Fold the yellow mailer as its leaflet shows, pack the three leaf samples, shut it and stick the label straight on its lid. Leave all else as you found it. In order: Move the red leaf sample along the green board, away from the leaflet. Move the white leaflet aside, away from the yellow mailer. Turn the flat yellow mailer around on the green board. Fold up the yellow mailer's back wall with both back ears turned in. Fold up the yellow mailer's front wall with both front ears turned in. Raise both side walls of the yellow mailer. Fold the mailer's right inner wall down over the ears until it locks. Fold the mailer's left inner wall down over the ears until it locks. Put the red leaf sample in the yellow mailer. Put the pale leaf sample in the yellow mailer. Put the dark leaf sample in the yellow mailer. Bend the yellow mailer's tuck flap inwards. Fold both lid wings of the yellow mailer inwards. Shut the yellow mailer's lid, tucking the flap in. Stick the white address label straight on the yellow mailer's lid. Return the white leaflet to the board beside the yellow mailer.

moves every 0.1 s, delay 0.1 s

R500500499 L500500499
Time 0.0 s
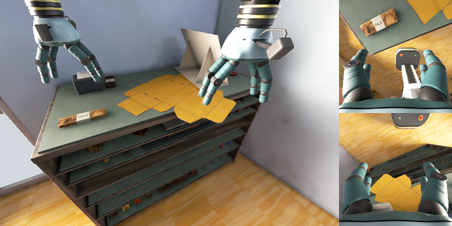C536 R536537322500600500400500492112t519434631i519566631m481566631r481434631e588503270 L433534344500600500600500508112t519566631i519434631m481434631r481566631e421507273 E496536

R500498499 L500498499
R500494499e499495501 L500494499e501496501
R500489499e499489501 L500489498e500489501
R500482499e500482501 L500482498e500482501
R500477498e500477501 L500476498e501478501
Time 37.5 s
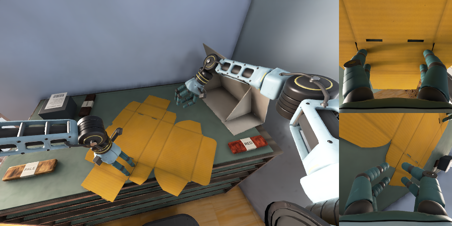C548 R514614373444582488420443482025t519479631i519520631m481521631r481479631e581555313 L447634305500600501594500467112t518566631i519433631m481433631r481566631e388545267 E488548

L531503484500476500500t500500501
L531503486500476500500i500503501
L532504487500477500500r500499500
L532504489500477500500
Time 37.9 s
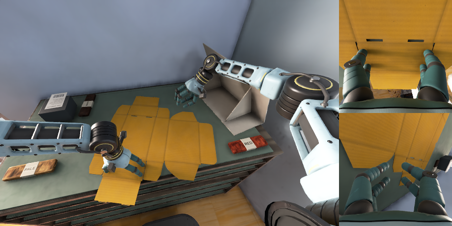C548 R514614373444582488420443482025t519479631i519520631m481521631r481479631e581555313 L457634300500600501600500494112t518567631i519434631m481434631r481567631e393546272 E488548

L533504491500477500500e525505521
L533504494499476500500
L533504496499476500500t500499500
L533503497500476500500
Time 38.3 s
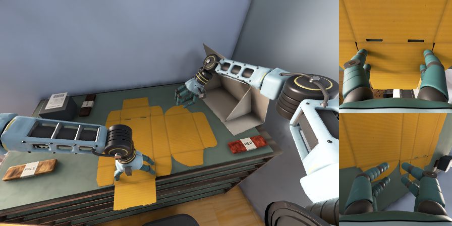C548 R514614373444582488420443482025t519479631i519520631m481521631r481479631e581555313 L468634298500600500598500520112t518567631i519434631m481434631r481566631e400547279 E488548

L532504499500476500500
L531503501500476500500t501499500
L531503503500477500500
L530503505500477500500m500504502r500498501
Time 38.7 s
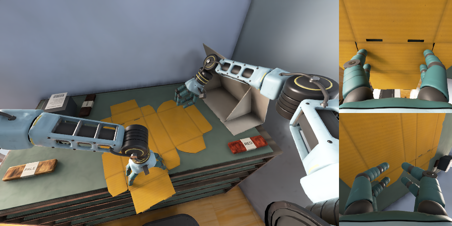C548 R514614373444582488420443482025t519479631i519520631m481521631r481479631e581555313 L478634298500600500589500546112t519566631i519434631m481433631r481566631e408549284 E488548

L529504508500476500500t500499500
L528503510500476499500
L527503512500476499500i500503501
L525504514500477500500
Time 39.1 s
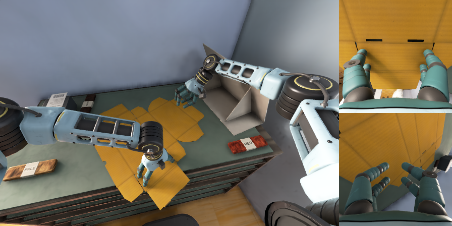C548 R514614373444582488420443482025t519479631i519520631m481521631r481479631e581555313 L488634301500600500573500568112t519566631i519433631m481433631r481566631e417552288 E488548

L523504516500477500500
L521503518500476500500t500499501
L519503520501476500500
L517504521501476500500r500499501
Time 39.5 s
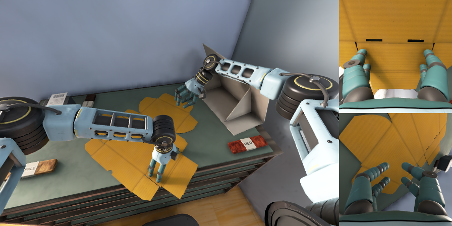C548 R514614373444582488420443482025t519479631i519520631m481521631r481479631e580555313 L496634307500600500553500585112t519566631i519434631m481433631r481566631e424554291 E488548

L514504522500476500500m500505501
L512504524500476500500
L509504526500476500500i500504501
L507504528500476500500
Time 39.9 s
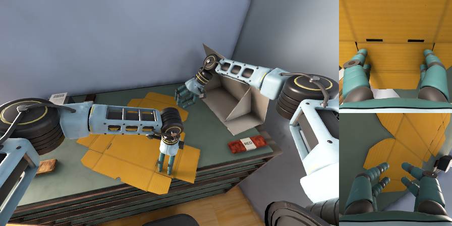C548 R513614373444582488420443482025t519479631i519520631m481521631r481479631e580555313 L501634314500600500528500596112t519566631i519434631m481434631r481567631e431556292 E488548

L504504528500476500500
L501503529500476500500i500503502
L497503530500476500500r500497501
L495503528500478500500
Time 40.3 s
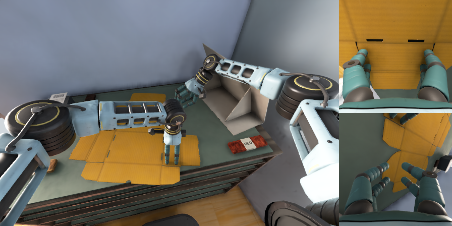C548 R513614373444582488420442482025t519479631i519520631m481521631r481479631e580555313 L502634324500600500501500600112t519567631i519434631m481434631r481567631e436558292 E488548

L494504523500482500500r500497500
L495504516501487500500m500503502
hold
hold
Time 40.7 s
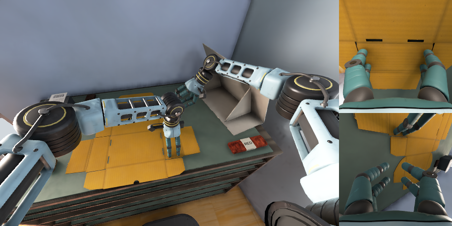C548 R513614373444582488420442482025t519479631i519520631m481521631r481479631e580555313 L501634331500600500482500598112t519566631i519433631m481434631r481566631e438559292 E488548

Li500504501
L498504501500499500500t500499500
hold
Lr500499501
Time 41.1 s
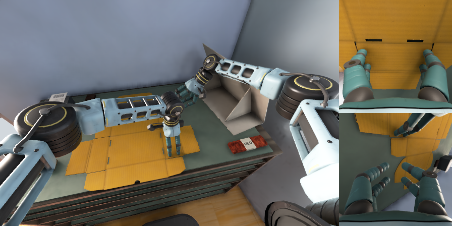C548 R513614373444582488420442482025t519479631i519520631m481521631r481479631e580555313 L501634332500600500480500598112t518565631i519433631m481433631r481565631e439559292 E488548

L498502500t500494500i500509501m500509501r500492501
L497495500t500488500i500513500m500513500r500487500
L494486501500499500500t500488500i500513500
L485476503501493498500t500488500i500512500m500512500r500488500
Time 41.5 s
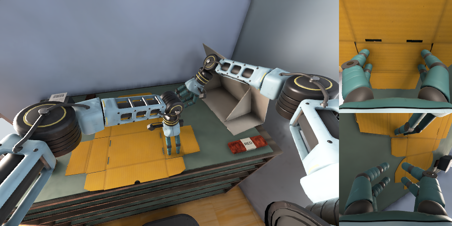C548 R513614372444582488420442483025t519479631i519520631m481521631r481479631e580555313 L501633332500600500480500598100t518557631i519441631m481441631r481558631e438559292 E488548

L473470505501486495500t500488500i500512500m500511500r500488500e468481498
L457472508501476490500t500488500i500512500m500511500r500488500
L444478512500467487500t500488500i500512500m500511500r500488500
L434484515498462484500t500488500i500512500m500511500r500488500
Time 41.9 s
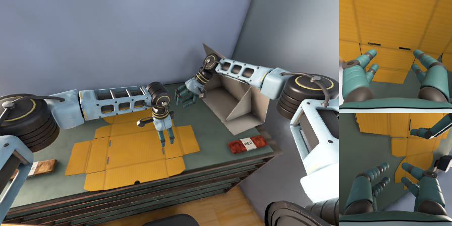C548 R513614372444582488420442482025t519479631i519520631m481521631r481479631e580555312 L491624334507600502462501593071t518542631i519455631m481454631r481544631e428553291 E488548

L429488517496460483500t500488500i500512500m500511500r500488500
L427490517494460483500t500488500i500512500m500511500r500488500
L427490517493460483500t500488500i500512500m500512500r500488500
L426490517491460482500t500495500i500512500m500512500r500489500
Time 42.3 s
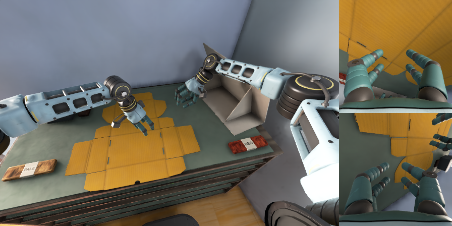C548 R514614372444582488420442483025t519479631i519520631m481521631r481479631e581555312 L468620340525597505426516566043t518528631i519469631m481466631r481530631e406553283 E488548

L426490517490461482500t500495500i500505500m500511500r500494500
L426490517488462482500i500505500m500506500r500496500
L427491516486463481500t500494499i500508498m500508498r500492498
L427491517484463481500t500485495i500523492m500521492r500477492
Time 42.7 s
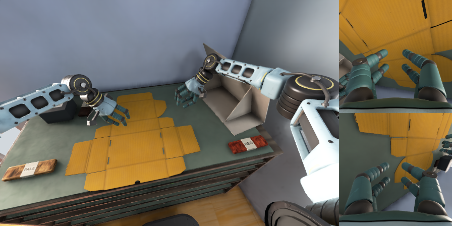C548 R514614372444582488420442483025t519479631i519520631m481521631r481479631e581555312 L444616347542590509411539524028t518521631i519477631m481477631r481522631e393556272 E488548

L431491516484466482500t500501500i500501500m500501500r500501500
L452493511489476487500r500506502
L475496505
hold
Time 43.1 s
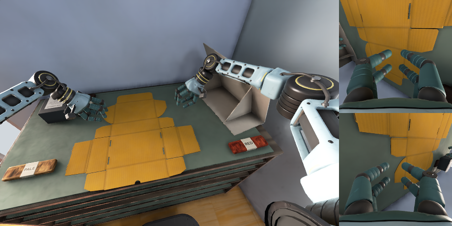C548 R514614372444582488420443483025t519479631i519520631m481521631r481479631e581555312 L424613352556582512419557485020t518519631i519483630m481482630r481517630e390559269 E488548

hold
L501500498500500500500
Li500499500
B498504499
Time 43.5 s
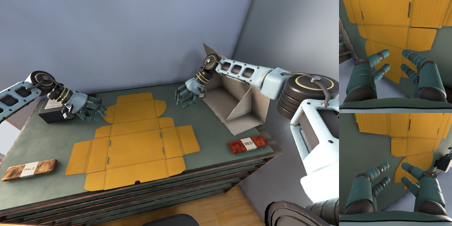C548 R514614372444582488420443483025t519479631i519520631m481521631r481479631e581555312 L423613352556582512420557483025t518521631i519480631m481480631r481520631e390559269 E488548

B493515497
L499499498 B488529494
B484539492
B483540492
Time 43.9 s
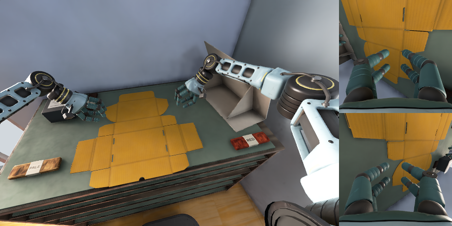C548 R513614372443582488420442483025t519479631i519520631m481521631r481479631e581554313 L422613351556582512420557483026t518521631i519479631m481480631r481520631e390559268 E488548

B486532494
B493518497
hold
hold
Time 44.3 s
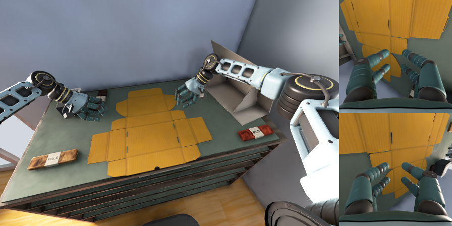C548 R515613373444582488420443482025t519479631i519520631m481521631r481479631e583555314 L424613353557581512420558484026t518521631i519479631m481480631r481520631e392559271 E488548

hold
hold
hold
hold
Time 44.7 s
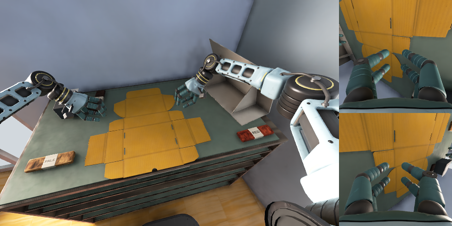C548 R514614372444582488420442482025t519479631i519520631m481521631r481479631e581555312 L423613352556582512420557483026t518521631i519479631m481480631r481520631e390559268 E488548

hold
hold
hold
hold
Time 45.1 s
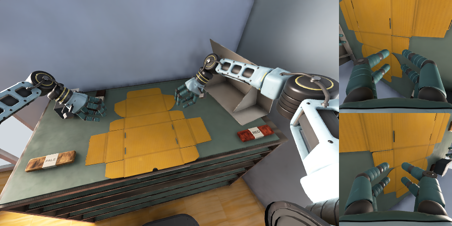C548 R514614372444582488420442483025t519479631i519520631m481521631r481479631e581555312 L423613352556582512420557483026t518521631i519479631m481480631r481520631e390559268 E488548

hold
hold
hold
E509500
E528500
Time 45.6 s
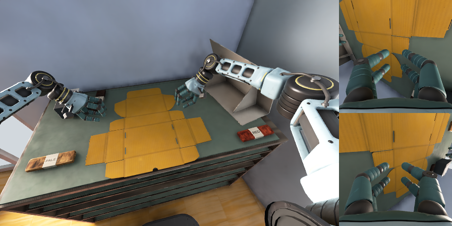C548 R514614372444582488420443483025t519479631i519520631m481521631r481479631e581555312 L423613352556582512420557483026t518521631i519479631m481480631r481520631e390559269 E488548

E546500
E548500
E533500
hold
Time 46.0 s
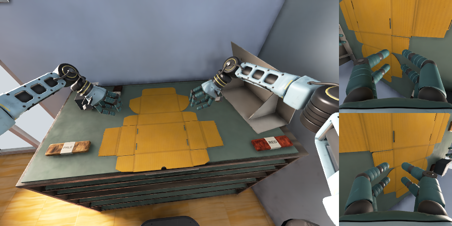C548 R535614369443582496418443495025t519479631i519520631m481521631r481479631e592555299 L442613362557582504418557496026t518521631i519479631m481480631r481520631e397559285 E497548

hold
hold
hold
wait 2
R508522496 L507523497
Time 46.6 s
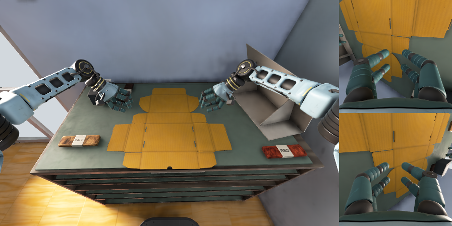C548 R542614366443582500418443499025t519479631i519520631m481521631r481479631e596555294 L449613365557582500418557500026t518521631i519479631m481480631r481520631e400559290 E500548

R515541494 L512542496500499500500
R515540495 L512541496
R510523497 L507524498
L502508498
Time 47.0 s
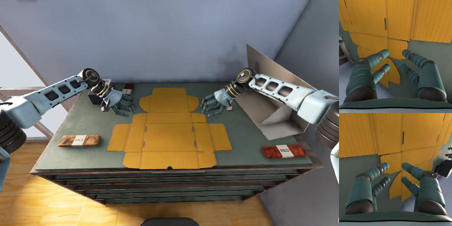C548 R546623365442582500418442500025t519479631i519520631m481521631r481479631e596559293 L452623365558582500418558500026t518521631i519479631m481480631r481520631e402563291 E500548

hold
hold
hold
R499508499 L501508499
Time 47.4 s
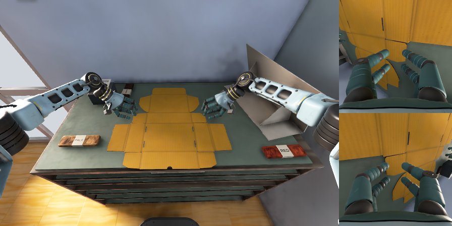C548 R547625365442582500418442499025t519479631i519520631m481521631r481479631e597560293 L452626364558582501418558500026t518521631i519479631m481480631r481520631e402564291 E500548

R498516499 L502515499
R498517499 L503517498
R497512499 L504512498
R494505499 L506505499
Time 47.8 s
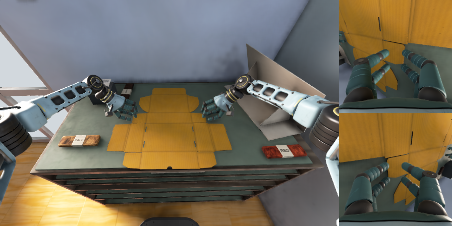C548 R546629365442582499418442499025t519479631i519520631m481521631r481479631e595562294 L453629364558582500418558500026t518521631i519479631m481480631r481520631e403566291 E500548

R491502498 L509502498
R492500498 L508500498
hold
Lt500499500
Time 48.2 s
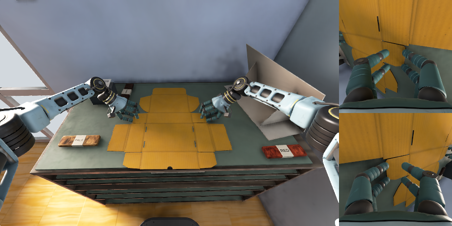C548 R545631365443582500418443499025t519479631i519520631m481521631r481478631e594563294 L455631365557582501418557499026t518522631i519479631m481480631r481522631e404566292 E500548

Rr500502500 Lt500498500
Rt500502500r500503499
Lr500497499
R496499499r500504499 L504499499t500497500
R496495499 L504495499
R495490499t500503500 L505490499r500497500
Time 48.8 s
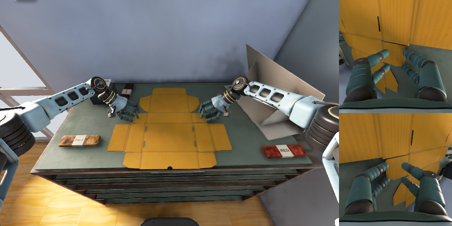C548 R544631366443582500418443499026t519478631i519520631m481521631r481478631e594562295 L455630365557582501418557499027t518522631i519479631m481480631r481522631e404566292 E500548

R495485499r500504500 L505485499t500496499
R493482498 L507482498
R491481497t500505498r500506499 L509481498t500494498r500495499
R488481498t500506498r500507499 L512481498r500494499
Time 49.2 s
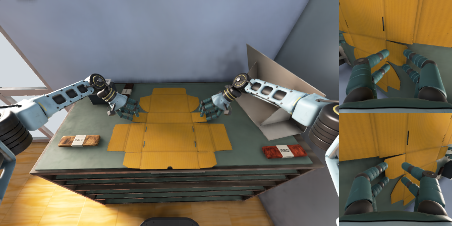C548 R544627365443582500418443500028t519477632i519520631m481521631r481477632e595560294 L456627364557582501418557499028t518524632i519479631m481480631r481523632e403564292 E500548

R486481498t500507498 L515481499t500493498
R484481498r500508498 L517482499r500493499
R482481498t500504499i500496499m500496499r500507498 L518482499t500493499
R487484499t500506498i500491497m500491497r500509497 L513484499
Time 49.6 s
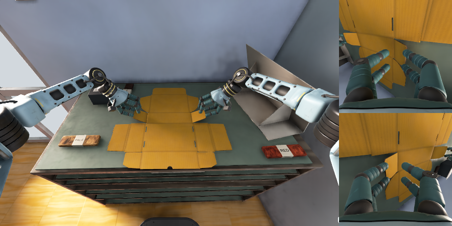C548 R541620366444583500417444499025t519479631i519520631m481521631r481479631e596557295 L458620365556583501417556499026t518522631i519479631m481480631r481521631e403562293 E500548

R496488499t500504499 L504488499
R509497499500500502500t500502500i500497499m500496499r500504499 L492497499500500498500
R520509498500500504500t500495502i500507502m500506502r500494502 L480509498500500496500t500503501r500503501
R527522498500500506500t500495502 L473521497500500494500t500505501r500504501
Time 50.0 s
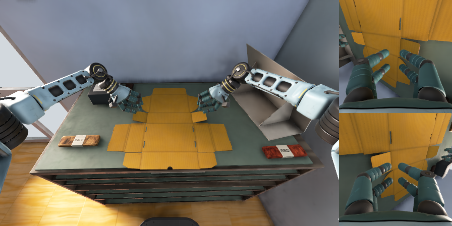C548 R539616365443582500418443499012t519484629i519513628m481513629r481487629e596556294 L460616364557582501418557500020t518516630i519479631m481480631r481516630e403560292 E500548

R530529499500500508500 L470529498500500493500
R525526499500500506500 L475526499500500494500r500503500
R516516499500500504500 L484517499
hold
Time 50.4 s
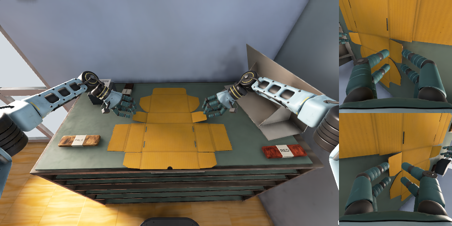C548 R548624365437577499423437499024t519480631i519520631m481520631r481480631e597562292 L452624364563578500422563500025t518521631i519479631m481480631r481520631e401565290 E500548

R502501498
hold
hold
hold
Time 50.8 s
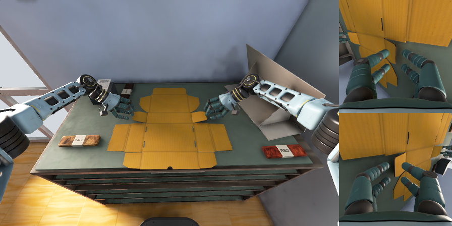C548 R550626365435576499424435499025t519480631i519520631m481520631r481480631e597563292 L450626364564577500423564499025t518521631i519479631m481480631r481521631e401566290 E500548

hold
L501499498
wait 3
R497507499t500501500 L505506499t500499500m500501500
R493513498t500505499i500494499m500494499r500506499 L510512500t500495499i500507498m500508498r500492498
R487513498t500502500i500498500m500498500r500502500 L516513500t500497500i500503500m500502500r500497500
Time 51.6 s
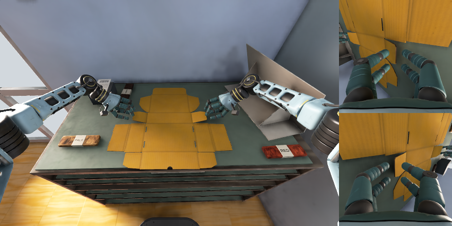C548 R549626365436576500424436499024t519480631i519520631m481520631r481480631e597563292 L450626364564577500423564500025t518521631i519479631m481480631r481521631e401567290 E500548

R483509498t500505498i500493498m500492498r500507498 L519509500t500494498i500510497m500510497r500490497
R480505499t500499500i500500501m500501500r500499500 L521505498t500501501i500498501m500499501r500501501
R480503498i500501501r500498501 L520503498i500498501m500498501
R485502498m500503501r500497501 L515502498
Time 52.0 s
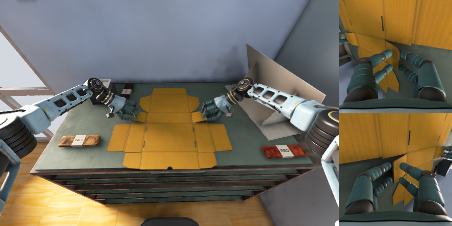C548 R544630365436576499424436499015t519484630i519516630m481515630r481485630e595565293 L456630365564577500423564499014t518516630i519486629m481487630r481514630e404568291 E500548

Lt500501500
hold
Lm500499500
hold
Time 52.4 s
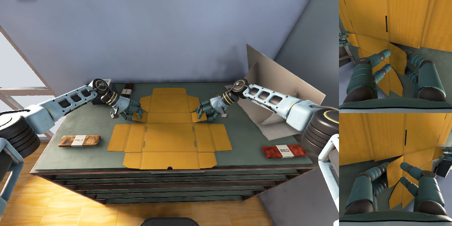C548 R541631365436576499424436499019t519482631i519518631m481518631r481482631e594565294 L460631364564577500423564500020t518518631i519483631m481483631r481518631e405569292 E500548

hold
Rt500504500i500495500m500495500r500504500 Lt500495500i500504500m500505500r500495500
hold
Rt500504500i500495500m500495500r500504500 Lt500495500i500504500m500505500r500495500
Rt500504500i500495500m500495500r500504500 Lt500495500i500504500m500505500r500495500
Rt500504500i500495500m500495500r500504500 Lt500495500i500504500m500505500r500495500
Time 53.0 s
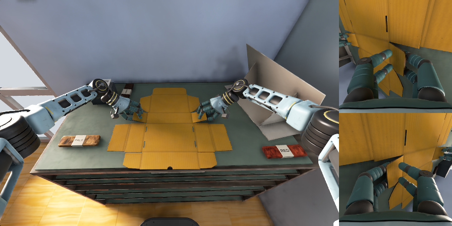C548 R541631365436576499424436499012t519486631i519513631m481514631r481485631e594565294 L460631364564577500423564500012t518514631i519486631m481487631r481514631e405569292 E500548

Rt500505500i500495500m500495500r500504500 Lt500495500i500504500m500505500r500495500
Rt500505500i500495500m500495500r500504500 Lt500495500i500504500m500505500r500495500
Rt500501500i500495500m500495500r500504500 Lt500499500i500504500m500501500r500494500
Rt500501499i500498499m500498499r500501499 Li500505500r500500499
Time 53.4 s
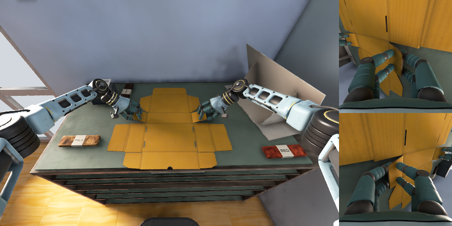C548 R541631365436576499424436499003t519490631i519509631m481509631r481489631e594565294 L460631364564577500423564500002t518509632i519490631m481491632r481509632e405569292 E500548

Rt500505498i500493497m500494497r500506498 Lt500496498i500504498m500506497r500495497
Rt500509496i500489494m500490494r500511495 Lt500492497i500508496m500512495r500490495
Rt500509496i500487493m500488494r500513494 Lt500489495i500512494m500515493r500485493
hold
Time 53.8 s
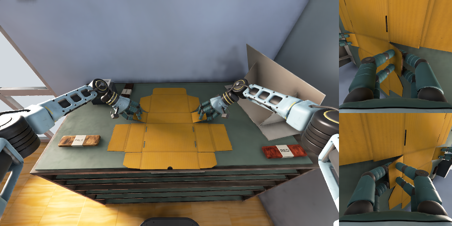C548 R541631365435576499424435499000t519491631i519507631m481507631r481490631e594565294 L460631364564577500423564500000t518508631i519492631m481492631r481508631e405569292 E500548

Rr500511495 Lt500491496r500487494
hold
L499500499500500500500i500512494
hold
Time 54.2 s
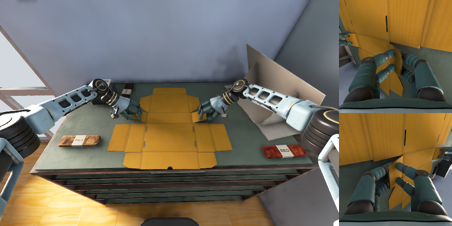C548 R541631365435576500424435499000t519491630i519507631m481507630r481491630e594565294 L460631365564577501423564500000t518507631i519492631m481492631r481507631e405569292 E500548

hold
L500499499
R500498498501499500500t500509496i500485493m500486493r500514494 L500498498501501500500t500490495i500514493m500517492r500485493
R499494495507493503500t500514493i500479488m500479488r500520489 L500494495507507497500t500485492i500521488m500523487r500478488
R499489491513485506500i500478487r500521488 L501489491513515494500i500522488m500524487r500477487
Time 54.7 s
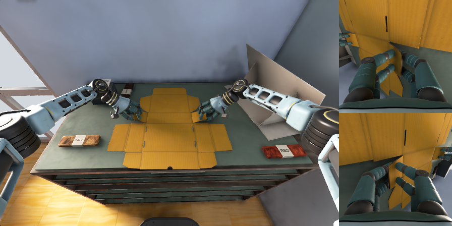C548 R541631365435576500424435499000t519491630i519507631m481507630r481491630e594565294 L460631365564577501423564500000t518507631i519492631m481492631r481507631e405569292 E500548

R499487488519480508500t500514493i500477487m500479488 L501487488519520492500i500522487
R499487486521478508500m500481489r500522488 L501487486521523492500
R500490486523477508500 L501490486523523492500
R501493487524477507500t500510495i500474485m500484491 L500493487523524493500t500489494i500525486m500519489r500475486
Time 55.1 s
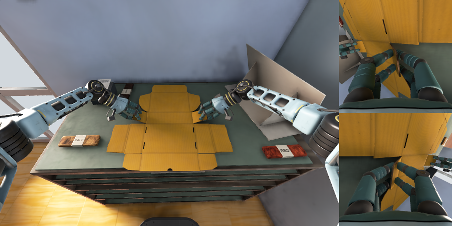C548 R540627362430571500431432474000t519495629i519509632m481503629r481489630e598566291 L460627362570571502431568525000t519504630i519489631m481496630r481509631e401570289 E500548

R502497489524476507500 L499497488524523493500
R502500490524476507500t500508496m500487493r500525487 L498499490524523494500t500491496i500528485m500516491
R502502492525477506500i500471483m500489494 L497501492525523494500t500492496i500528484m500514492r500472485
R502503493526477506500 L497503493525524495500
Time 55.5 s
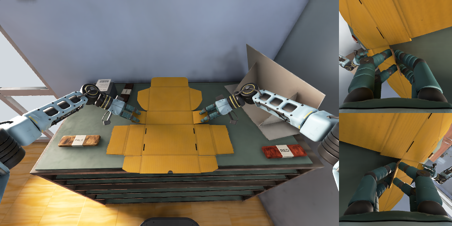C548 R541626359424565501447439441000t519497629i519512633m481500628r481486631e602569287 L460626358576565503446561558000t519502629i519487633m481499628r481512632e397572285 E500548

R502503494526477505500m500492496 L498503494526523496500i500529483m500511494
R501503495526477504500m500494497r500528486 L499503495526523496500
R501502496527478503500 L499503496527522498500i500531481m500509496r500470484
R500502497527479502500t499508495i500469481m500495499 L499502497527522499500
